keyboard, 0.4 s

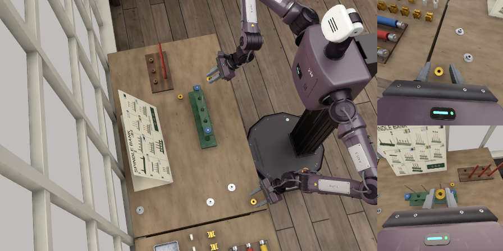R 65 1449 865, -69 71 -14, -20 0 98, 25. L 266 1683 356, -66 71 -26, -38 0 93, 48. Base. Camera 1744, -2 92 40, 100 2 0

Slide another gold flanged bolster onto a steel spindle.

R> f1 w1 x25 L> f6 q1
